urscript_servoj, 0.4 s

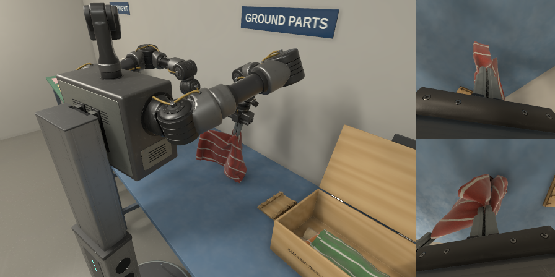R joints 108 26 -116 104 -61 13 -12, 524 -169 241, 0 14 -99, 0 -99 -14, 2. L joints 97 11 -99 107 -68 3 101, 461 8 232, 0 -23 -97, 100 8 -2, 2. Torso joints 866. Base. Camera -370 -711 803, 68 54 -49, 62 -79 -1
servoj([1.8887, 0.4609, -2.0239, 1.8172, -1.0680, 0.2322, -0.2161]) # right
rq_move(250) # right
servoj([1.6978, 0.2002, -1.7204, 1.8707, -1.1872, 0.0585, 1.7675]) # left
rq_move(250) # left
set_torso([0.866])
set_base([0.000, 0.000, 0.0000])

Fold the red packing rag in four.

servoj([1.8620, 0.4006, -2.0491, 1.6416, -1.0715, 0.2794, -0.3216]) # right
rq_move(255) # right
servoj([1.6852, 0.1873, -1.7421, 1.7172, -1.1751, 0.0955, 1.6342]) # left
rq_move(255) # left
set_base([0.000, 0.000, -0.0001])
